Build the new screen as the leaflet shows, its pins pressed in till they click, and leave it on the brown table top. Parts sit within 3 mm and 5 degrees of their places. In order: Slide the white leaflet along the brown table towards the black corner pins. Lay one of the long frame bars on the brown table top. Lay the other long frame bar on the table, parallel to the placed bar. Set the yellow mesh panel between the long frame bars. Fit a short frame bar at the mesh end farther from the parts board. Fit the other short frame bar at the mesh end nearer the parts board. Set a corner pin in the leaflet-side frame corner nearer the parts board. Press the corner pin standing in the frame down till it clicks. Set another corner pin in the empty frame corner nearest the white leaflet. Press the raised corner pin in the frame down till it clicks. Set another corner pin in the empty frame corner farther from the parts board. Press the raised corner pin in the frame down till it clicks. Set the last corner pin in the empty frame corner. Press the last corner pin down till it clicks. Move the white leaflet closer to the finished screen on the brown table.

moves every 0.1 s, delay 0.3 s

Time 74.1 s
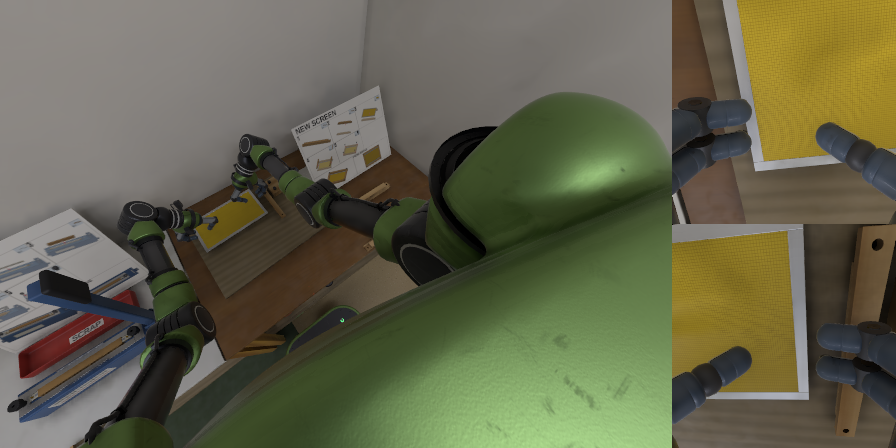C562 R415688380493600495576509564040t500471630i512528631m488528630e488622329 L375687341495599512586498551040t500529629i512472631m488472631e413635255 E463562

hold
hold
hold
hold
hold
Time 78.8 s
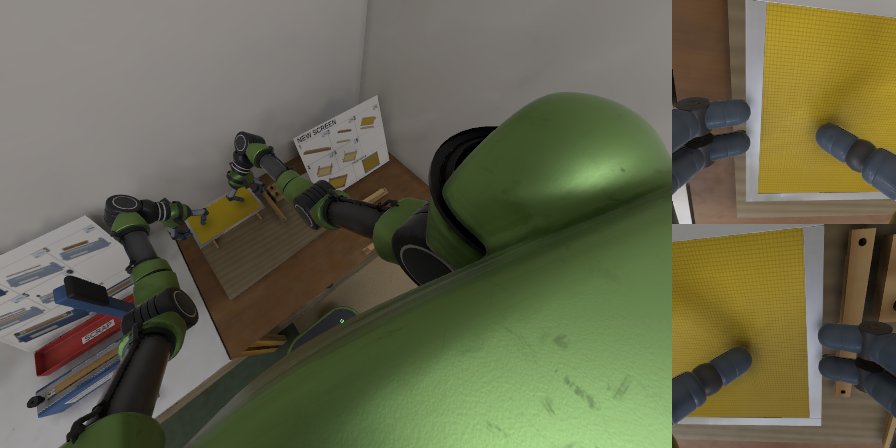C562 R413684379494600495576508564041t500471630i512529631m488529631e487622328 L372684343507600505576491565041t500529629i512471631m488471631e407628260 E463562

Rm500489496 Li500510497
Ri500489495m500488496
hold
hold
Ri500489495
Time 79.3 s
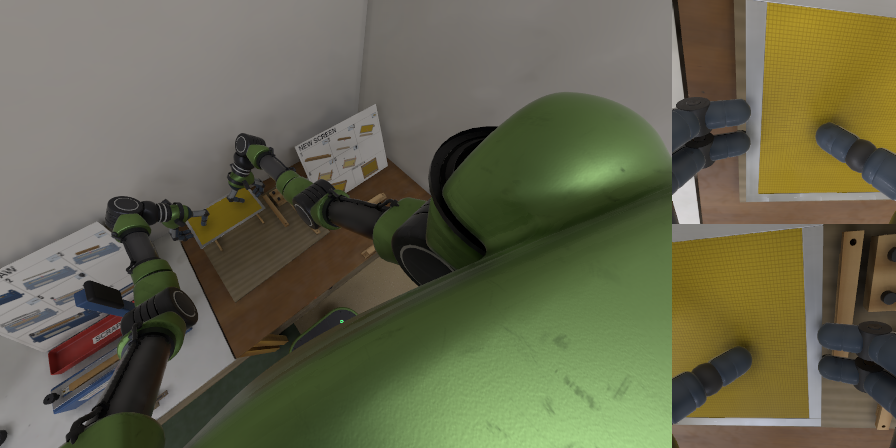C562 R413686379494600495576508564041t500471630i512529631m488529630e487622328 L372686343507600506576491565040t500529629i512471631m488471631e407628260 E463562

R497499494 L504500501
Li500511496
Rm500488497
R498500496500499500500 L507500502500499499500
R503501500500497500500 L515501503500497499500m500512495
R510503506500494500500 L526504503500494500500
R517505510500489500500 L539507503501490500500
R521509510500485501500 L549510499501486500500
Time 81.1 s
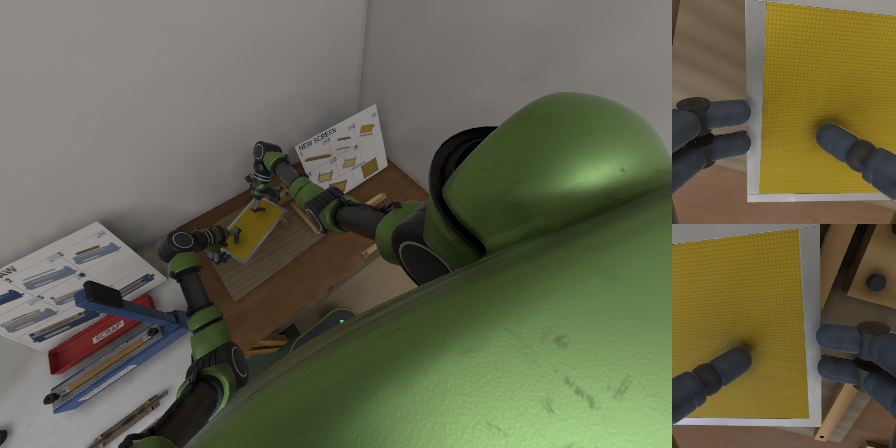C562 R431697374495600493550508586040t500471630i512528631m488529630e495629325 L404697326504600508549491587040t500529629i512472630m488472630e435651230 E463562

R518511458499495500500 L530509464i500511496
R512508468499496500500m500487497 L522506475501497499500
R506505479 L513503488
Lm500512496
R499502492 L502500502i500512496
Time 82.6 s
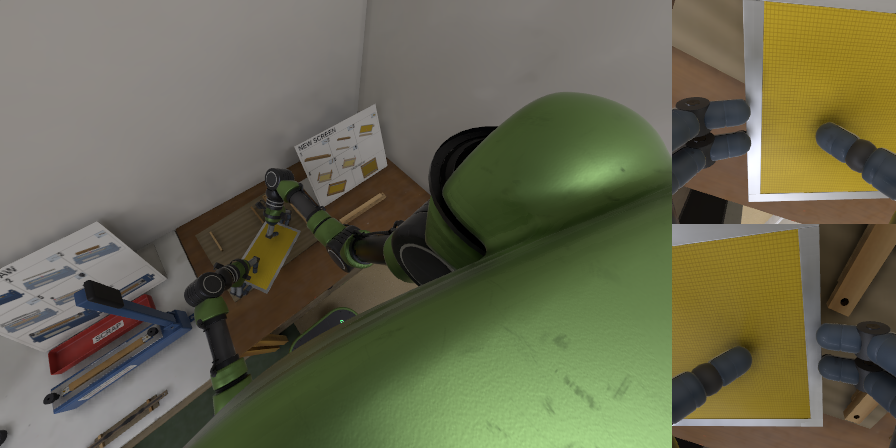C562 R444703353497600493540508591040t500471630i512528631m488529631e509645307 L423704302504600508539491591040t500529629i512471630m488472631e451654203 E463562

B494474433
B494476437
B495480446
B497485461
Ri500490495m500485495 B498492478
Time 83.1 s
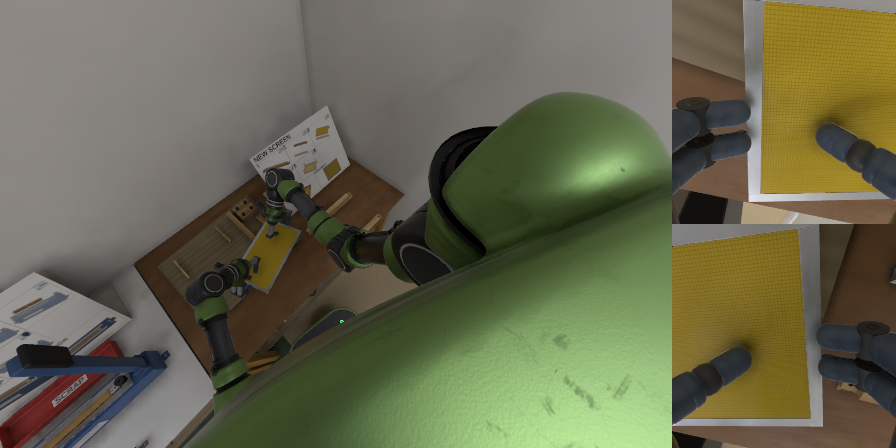C562 R445704353497600492540508591040t500471630i512528631m488529631e510645306 L424704302504600507539492592040t500529629i512471631m488472631e453654202 E463562

B500495488
L498499503i500513496 B501493481
B502486465
Rm500484495 Lm500512495 B503479448
B503475438
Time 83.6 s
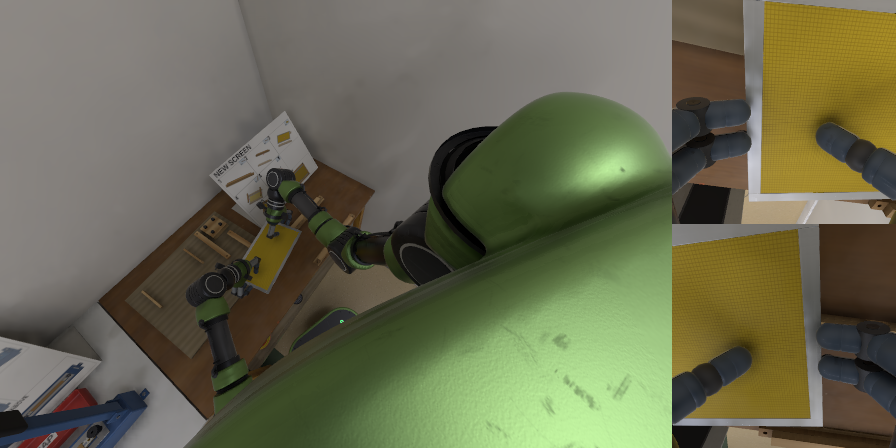C562 R445703352496600493540508591040t500471630i512528631m488529631e510645306 L424704302503600507540492592040t500529629i512471631m488472631e452654202 E463562

Ri500491496 Li500514495 B503473434
B502474436
B501478445
B501484459
B501491477
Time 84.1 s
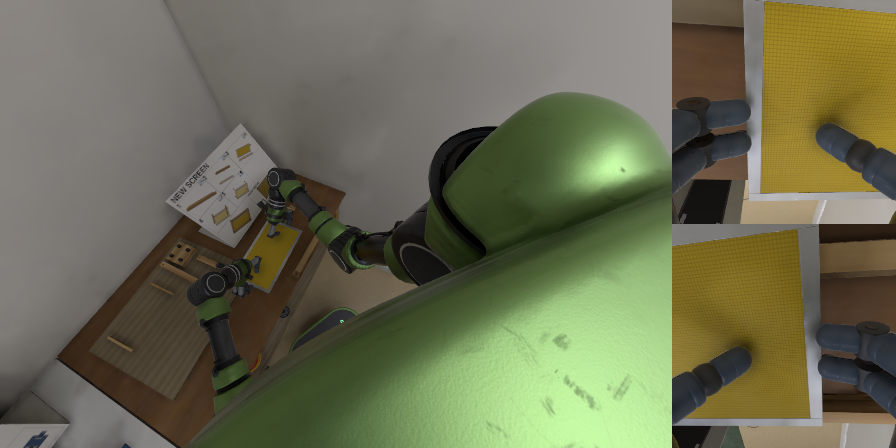C562 R446703353497600492540508591040t500471630i512528630m488529631e512645306 L426704302503600507539492592040t500529629i512471631m488472631e453654202 E463562

hold
R497500494
hold
Rm500483494
Ri500492496
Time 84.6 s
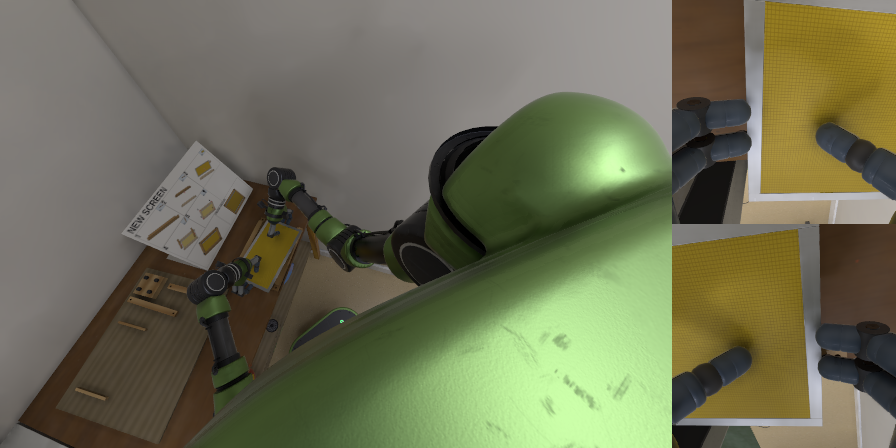C562 R446704354497600492540508591040t500471630i512528630m488529631e511645309 L425704303503600507539492592040t500529629i512472631m488472631e452654204 E463562

hold
hold
hold
hold
R494502498500498500500 L501499507501498500500
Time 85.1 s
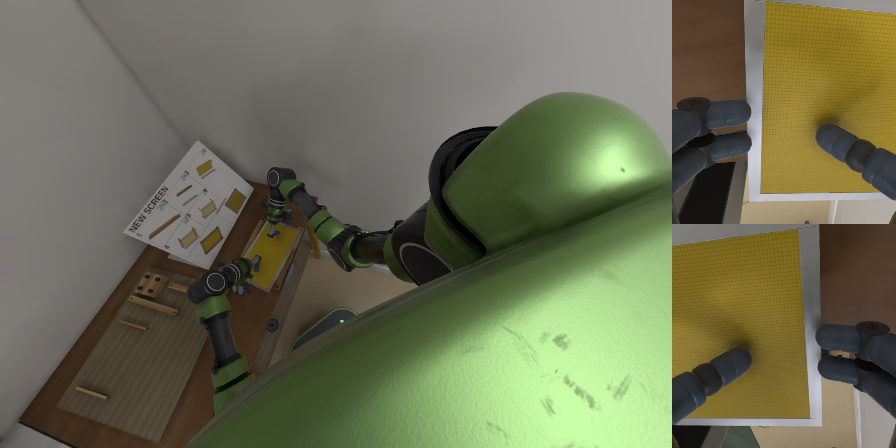C562 R446703355497600493540508591040t500471630i512528630m488529631e511645310 L426704304504600507539492592040t500529629i512472631m488472631e453654205 E463562

R490505504500496500500 L501502512501496500500m500511495
R483510512500493500500 L500508518501493499500
R480515516499492501500 L498512521501492499500
R483519512499493501500 L499517518501493499500
R489520505 L500517513501495500500
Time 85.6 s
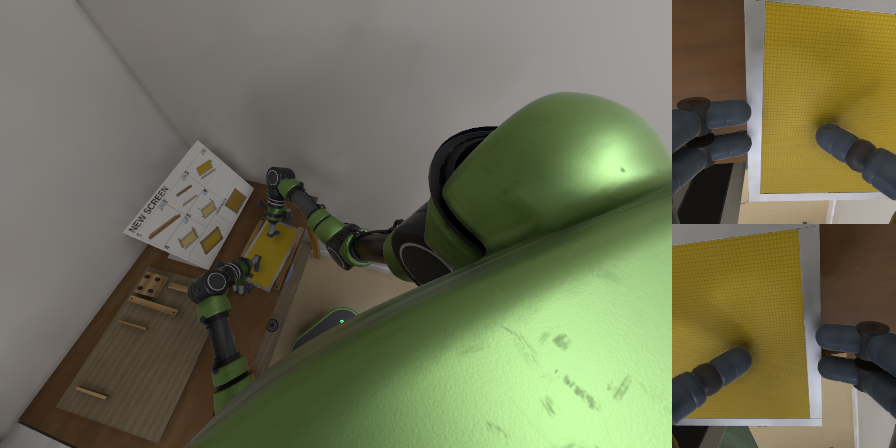C562 R445704356497600493539508592040t500471630i512527630m488529631e510643311 L425704305503600508538492592040t500529629i512472631m488472631e453654206 E463562

R495515498 L501512508i500514495
R498508495500499501500i500493497 L502505506
hold
Rm500482494
R499501494500500500500m500482493
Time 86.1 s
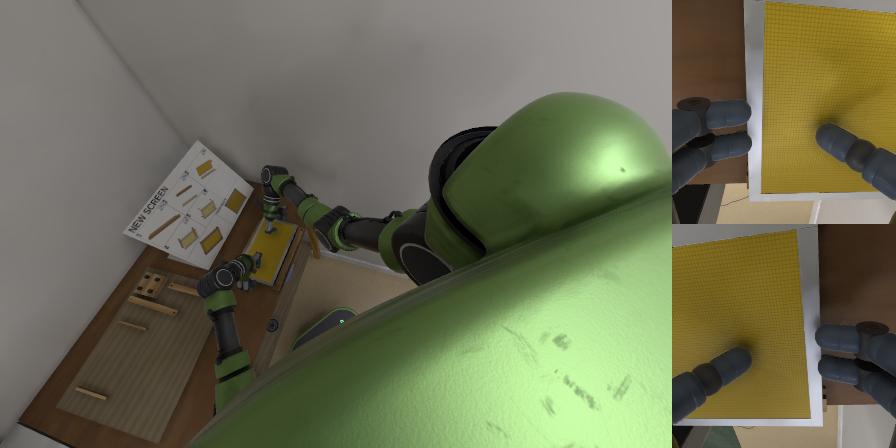C562 R440711362498600492531509595040t500471630i512527630m488529631e502636320 L425712309503600508530492595040t500529629i512472631m488472630e452654208 E463562

hold
Ri500494497 L501497505
hold
hold
hold
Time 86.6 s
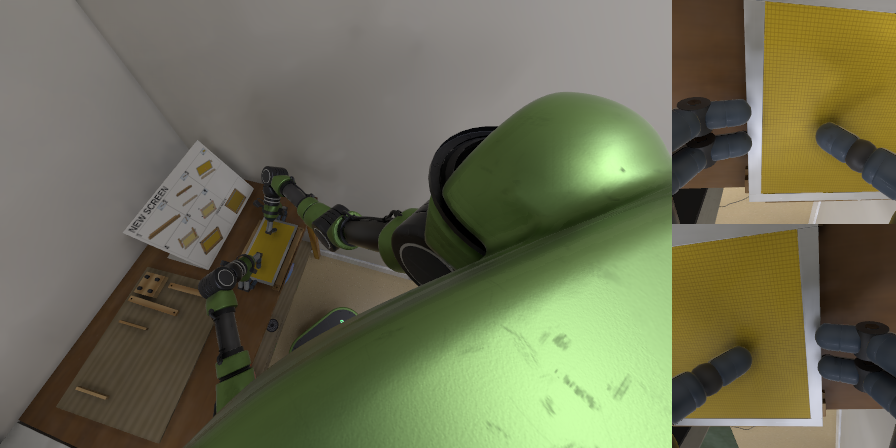C562 R439712363498600492530508595040t500471630i512527630m488529631e501635321 L425712310503600508529492595040t500529629i512472631m488472630e452654209 E463562

hold
Lm500510496
hold
R499501493i500495497m500481493 L501498505
R500502493
R500504493 L501499504501501500500
R500505493m500481492 L501500504m500509496
R499507493 L501503504
R499509493 L501506505
R499511493 L501508505
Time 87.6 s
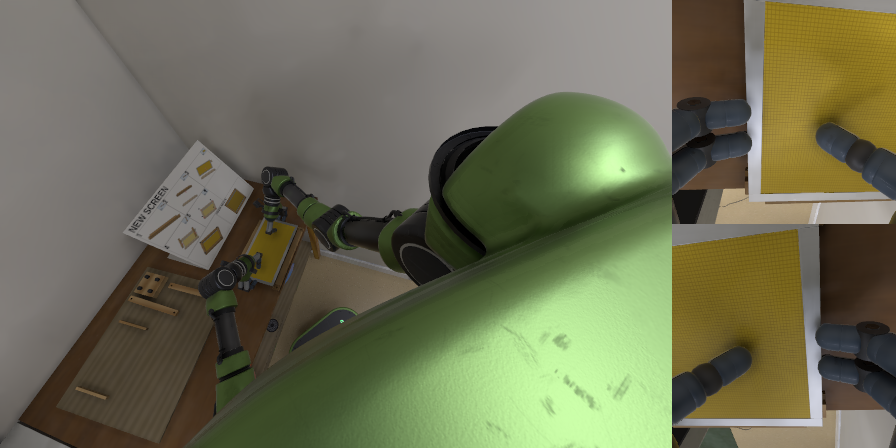C562 R440712363498600492530508595040t500471630i512528630m488529631e501635321 L425713310503600508529491595040t500529629i512472631m488472630e452654209 E463562

R499512494 L501509505
R499513494 L501509505
R500512493i500496498 L501509505
R501509496 L501506502
R501505499 L500502499
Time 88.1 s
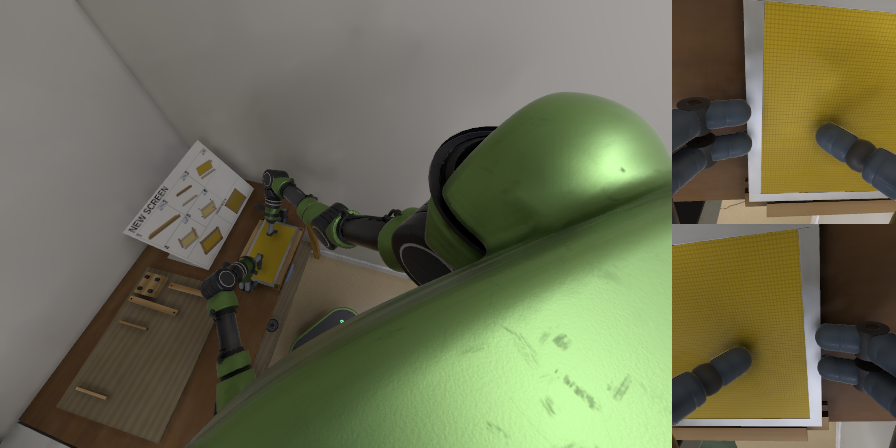C562 R439716362498600492530508595040t500471630i512527630m488529630e500634322 L424716310503600508530492595040t500529629i512472630m488472630e452654209 E463562

R502502502 L499499496
R502500503500501500500i500497499 L499498495m500507497
R502493502i500502501m500484493 L499491496m500505498
R501484500500501500500i500504502m500487494 L500483498i500508496m500502499
R501477500m500505503 L500477498i500498500m500496502
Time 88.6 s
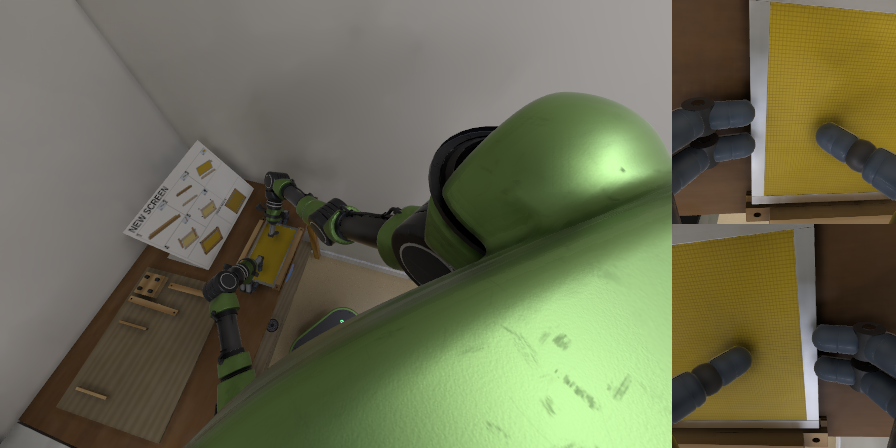C562 R440720364498600492530508595037t500470630i512524628m488524630e499632324 L424719309503600509530491595036t500529629i512476629m488476629e452654208 E463562

R501475499m500512506 L500475498i500490504m500493503
R501480500m500513506 L500481498i500489504
R501488499m500510503 L500488499i500492503m500496501
hold
hold
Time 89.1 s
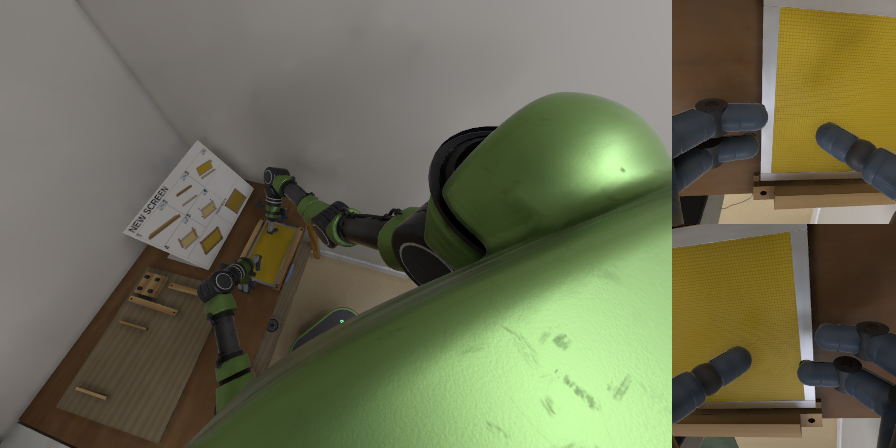C562 R440714364497600492531509595035t500471630i512527630m488518628e501634322 L424713308503600509530491595034t500529629i512480628m488476629e452654207 E463562

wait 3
R501498500 L501499499
L502498500
hold
R501499500 L501499500
hold
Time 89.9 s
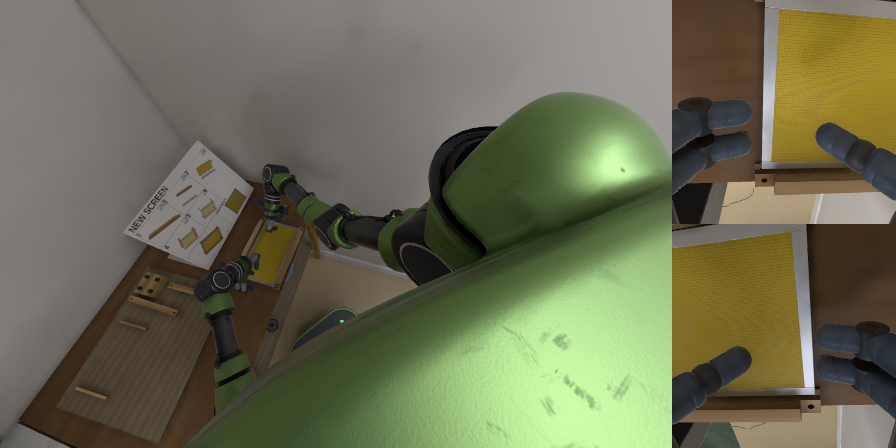C562 R440711364497600492531509595040t500471630i512528630m488527631e502635321 L424710308503600509530491595040t500529629i512472631m488472630e452654207 E463562

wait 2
Lt500501501i500499501m500499501
Lt500510509i500491508m500491508
Lt500526516i500475515m500475516
Lt500535515i500463514m500463515
Lt500533507i500469508m500469508
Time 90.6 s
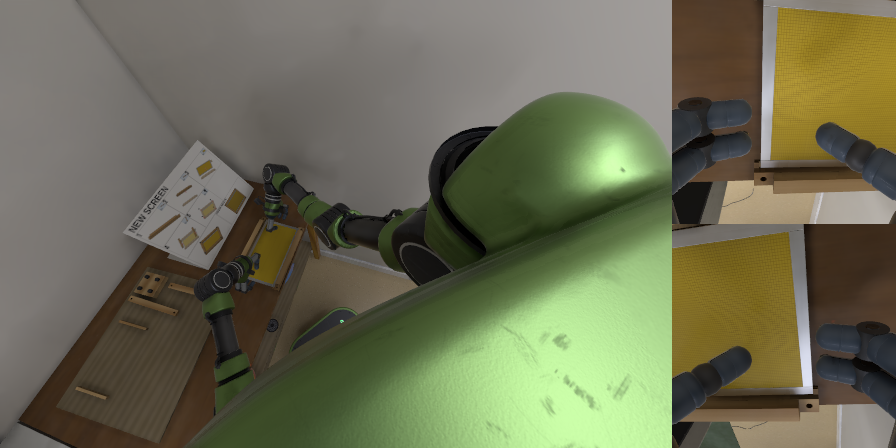C562 R440711364497600492531509595040t500471630i512528630m488527631e502635322 L424710308503600509530491595040t500529629i512472631m488472630e452654207 E463562

hold
Li500494500m500493500
Lt500504499i500495499m500495499
hold
R503498497502500502500 L498498499t500494499i500505499m500506499
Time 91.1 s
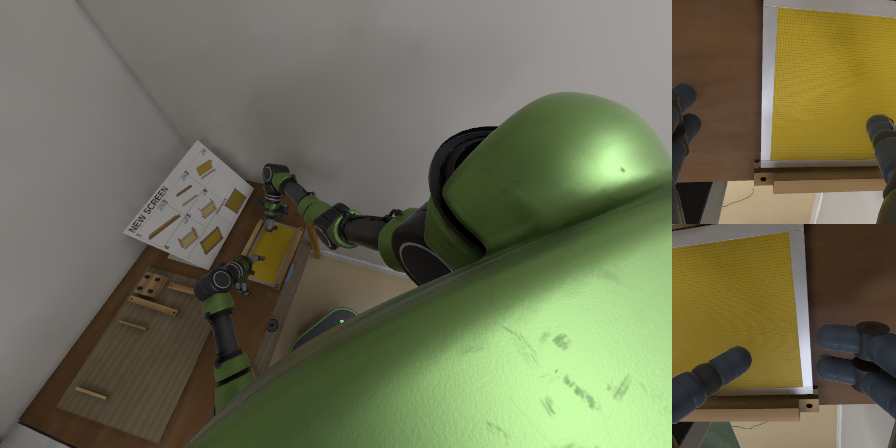C562 R440711364497600492531509595040t500471630i512528630m488527631e502635322 L424710308503600509530491595125t500573646i512430648m488430648e452654207 E463562

R508495492506501505500 L492496499503500502500t500488500i500511500m500511500
R515491484511502510500 L484493499506500505500t500489500i500511500m500511500
R522487475516504515500 L477490499509499507500t500489500i500511500m500511500
R527483469519504518500 L472488499511499509500t500489500i500511500m500510500
R534480462521505521500 L464486499513498511500t500489500i500511500m500511500
R540477456521506522500 L457484499515498513500t500489500i500511500m500511500
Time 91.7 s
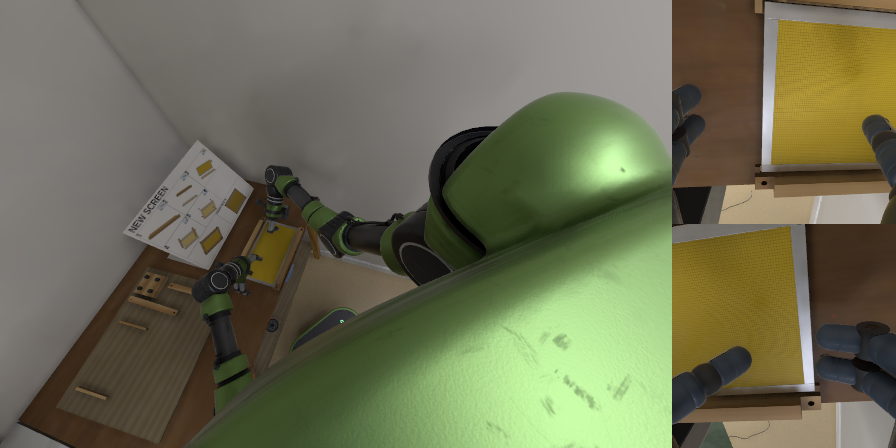C562 R442709362493600497531505595040t500471630i512528630m488528631e507641315 L422709308501599511530489595110t500564646i512437647m488437647e453654206 E463562

R545477451518507520500 L449483498516498514500t500489500i500511500m500511500
R546477449513506515500 L444483497516498515500t500489500i500511500m500511500
R547480448508506510500 L440484495514498515500t500489500i500511500m500511500
R547483448505506506500 L438486493512498514500t500488500i500512500m500512500
R546487448504507504500 L437488490508498512500t500488500i500512500m500512500
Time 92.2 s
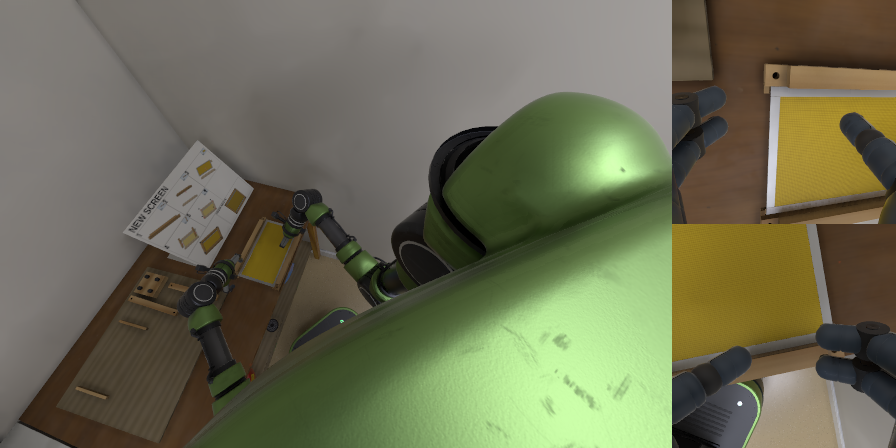C562 R455701348466590526540488591040t500471630i512528630m488528631e536654282 L405703309485594530531476592076t500547646i512454647m488454647e456654204 E463562

R545490449505507502500 L437490487504497511500t500488500i500512500m500513500
R540492455505506500500 L438494483500497508500t500496499i500503499m500503499
R533495464505505499500 L438497480496497506500t500498499i500502499m500502499
R521497477 L440502476491497502500t500497499i500502499m500502499
R511499487502502500500 L442507473488497498500t500494499i500505499m500506499
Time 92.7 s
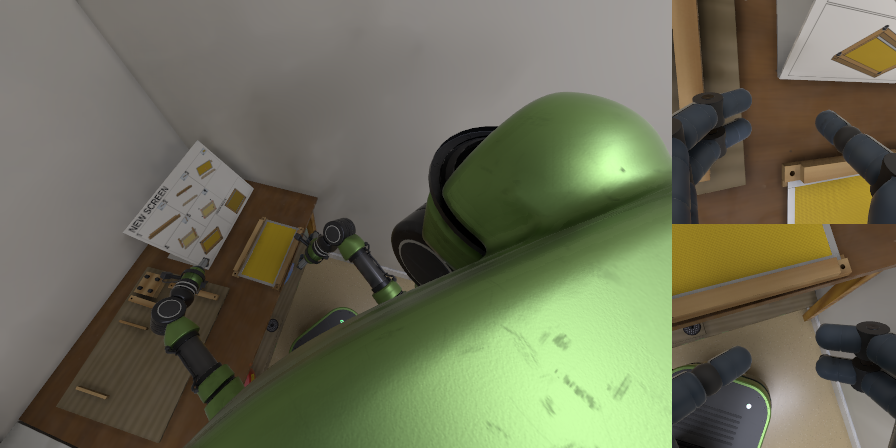C562 R475694327460583538549484586040t500471630i512528630m488528631e559648252 L378697306468584543534468588041t500529646i512471647m488471647e454654208 E463562

L444511470485497495500t500491498i500507499m500508499
L447514468483497492500t500500501i500502501m500501501
L453515467482497491500m500499501
L459516468482497490500
L468514473484498491500
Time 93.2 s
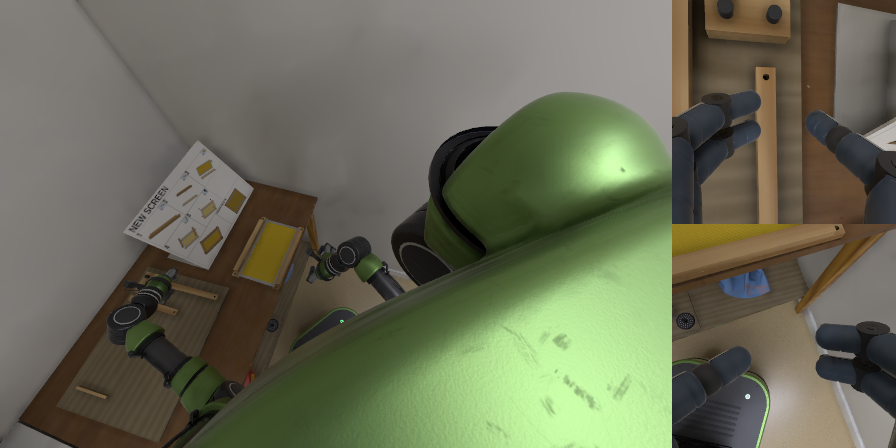C562 R484693317463582544553480582040t500471630i512528630m488528631e570640241 L353699296464588532531479592028t500522644i512477646m488478646e441654217 E463562

L477510479487498492500
L486506487492499495500
hold
hold
hold
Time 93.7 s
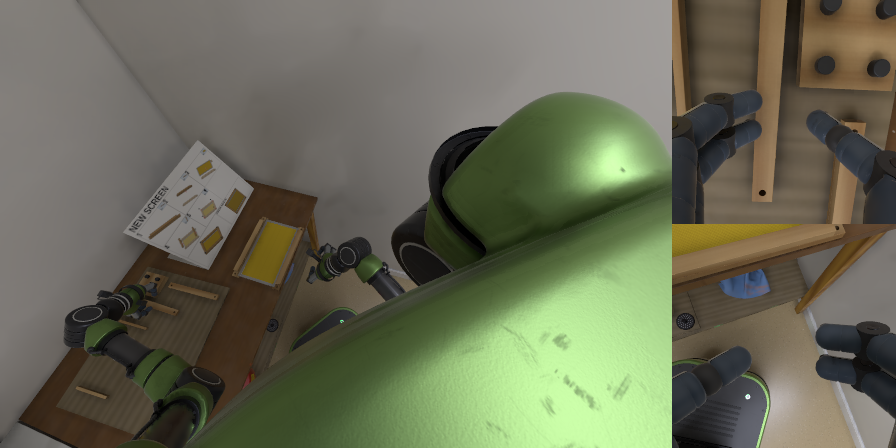C562 R484693317463582544553480582040t500471630i512528630m488528631e570640241 L336706283476597509527497596031t500525646i512477647m488477647e423649225 E463562

L501499499
hold
hold
hold
hold
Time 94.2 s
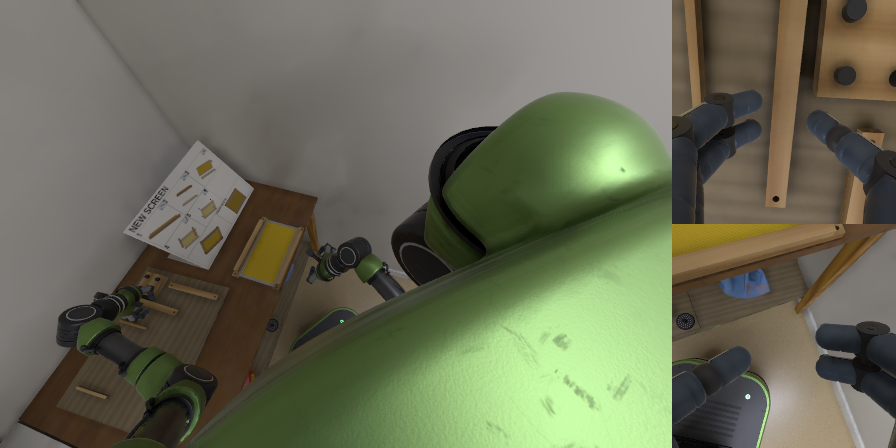C562 R484693317463582544553480582040t500471630i512528630m488528631e570640241 L334706281478597506526500597031t500525646i512477647m488477647e421648225 E463562

R501500500
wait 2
L501506500
L501513500499499500500
L501518500
L501518500
L501513500
R502500499
L501502499
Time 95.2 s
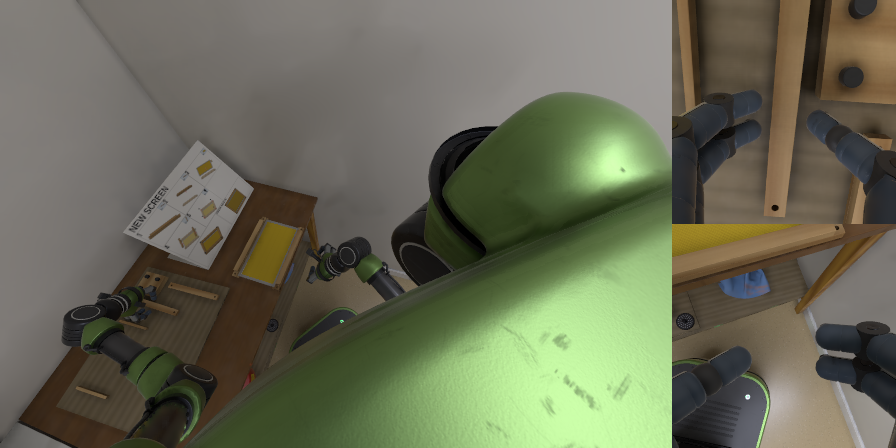C562 R484693317463582544553480582040t500471630i512528630m488528631e570641241 L334710281479598505525501597031t500525646i512477647m488477647e420648226 E463562

hold
hold
hold
Lt500495500i500505500m500504500
Lt500494500i500506500m500505500
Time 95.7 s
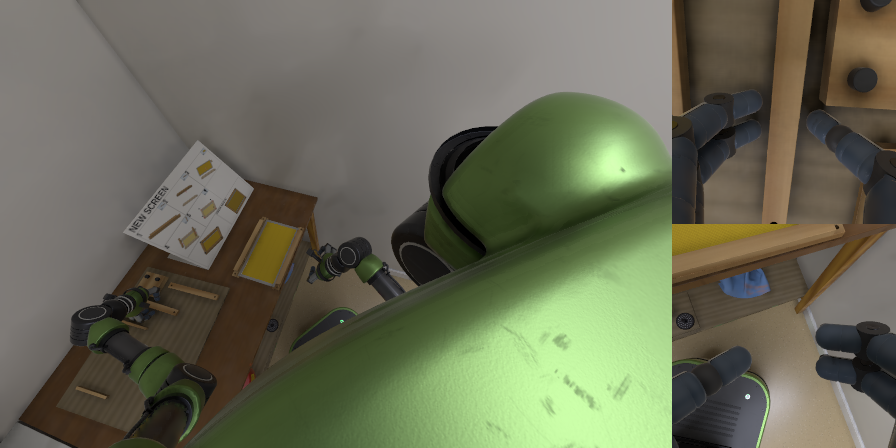C562 R484693317463582544553480582040t500471630i512528630m488528631e570640241 L335714281478598505525501597031t500525646i512477647m488477647e420648226 E463562

Lt500494500i500506500m500505500
Lt500494500i500506500m500505500
Lm500505500
Lt500497499i500503499m500502500
Lt500494497i500505497m500504498
Lt500491496i500507497m500505498
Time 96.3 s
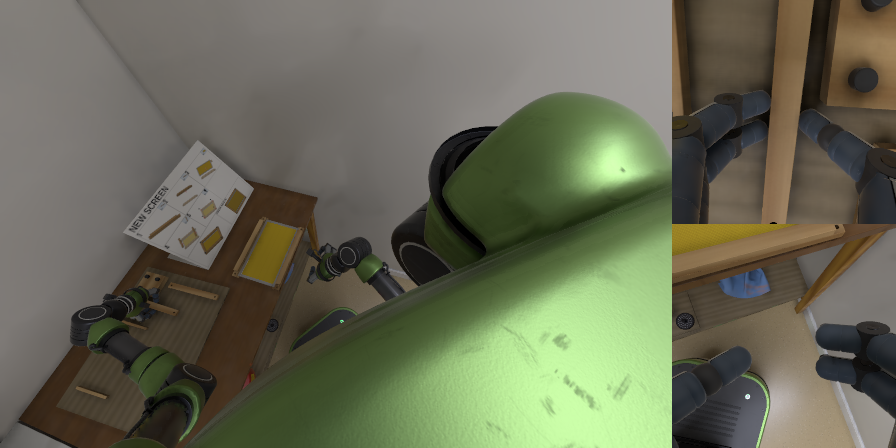C562 R484693317463582544553480582040t500471630i512528630m488528631e570640241 L334714281478598505525501597019t500518646i512483647m488482647e420648226 E463562

L501498500
L501492500i500508498m500506498
L502486500501500500500m500507498
L509477502503501501500
L518473505505501502500
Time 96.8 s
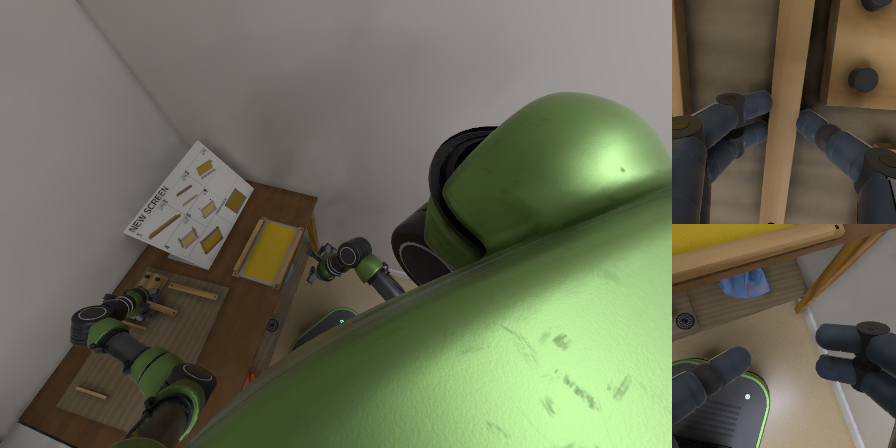C562 R484693317463582544553480582040t500471630i512528630m488528631e570640241 L335714281478598505525501597016t500516645i512484646m488483646e420648226 E463562

L533473511509501504500
L545476516513501506500
L555481520516502507500
L560484522517502508500
L562487524516502507500
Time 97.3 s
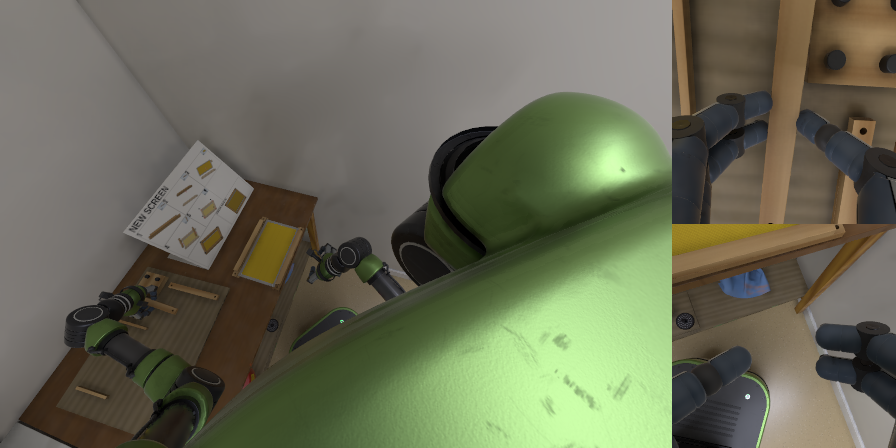C562 R484693317463582544553480582040t500471630i512528630m488528631e570640241 L339705283476597510526496596015t500516645i512484647m488483646e426650223 E463562

L563490526516502505500
L561492529514502503500
L560494532513503501500
L558495535511503499500
L557496536510503497500
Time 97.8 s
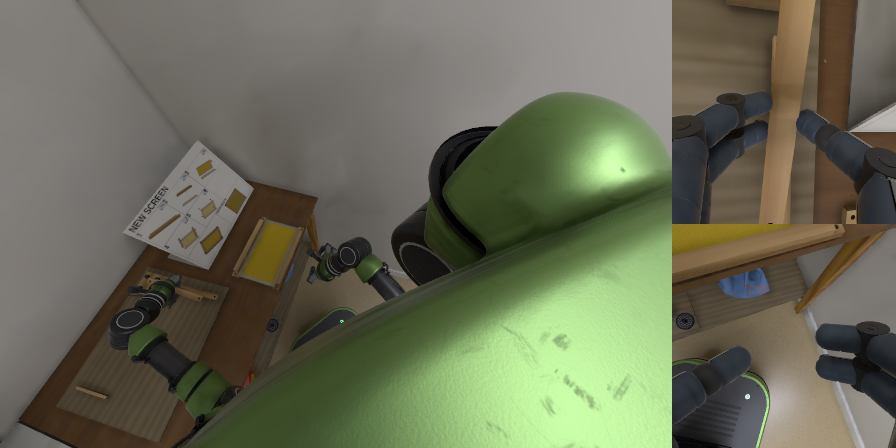C562 R484693317463582544553480582040t500471630i512528630m488528631e570640241 L363698293467589532530478593015t500516645i512484647m488484646e449654213 E463562

L556497538508503495500
L555498540507503494500
L554500542505503493500
L553501543503503493500
L551502545500503493500
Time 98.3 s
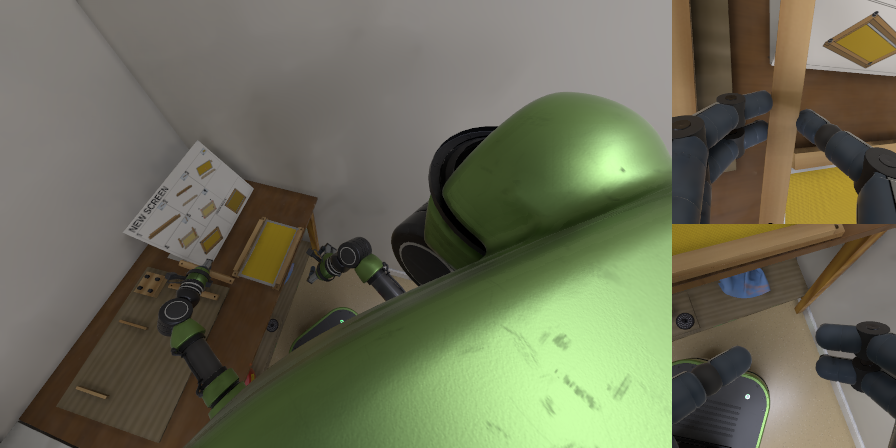C562 R484693317463582544553480582040t500471630i512528630m488528631e570640241 L388696309470583546533463587015t500516645i512484647m488483646e457654204 E463562

L550503547497502494500
R500500500 L548504549494501496500
L547505550491501497500
L545507552488500498500
L543508553485499499500
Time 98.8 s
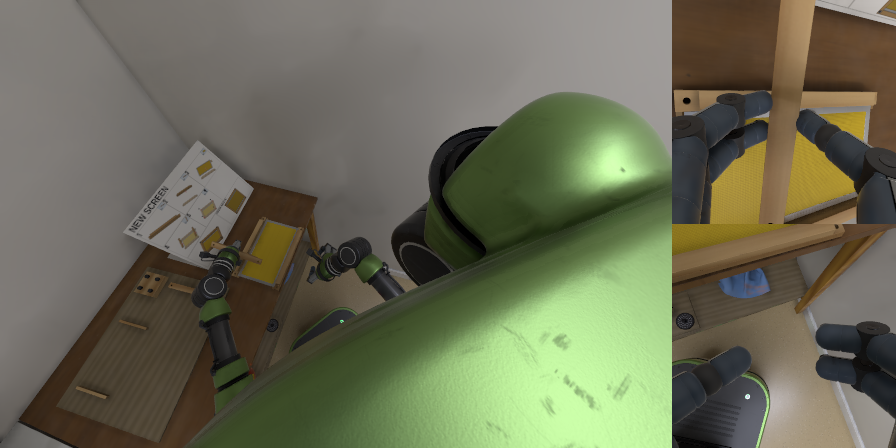C562 R484693317463582544553480582040t500471630i512528630m488528631e570640241 L410697328479585549532458585015t500516645i512484647m488483646e452654207 E463562

L541510554482498500500
L539510554480498501500
L536511551480498502500
L532513546482498502500
L524516534486499501500
